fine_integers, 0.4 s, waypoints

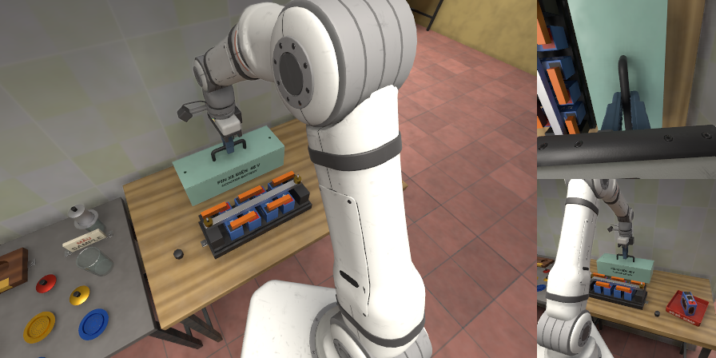R 475 342 909, 0 -1 -100, 78 62 0, 10. Base. Head 8 53. Camera -2 161 1410, 60 9 -79, 14 -99 0
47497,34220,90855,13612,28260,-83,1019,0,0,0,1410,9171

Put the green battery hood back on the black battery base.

44979,32284,99967,13533,28295,115,29,22,1,0,1387,9160
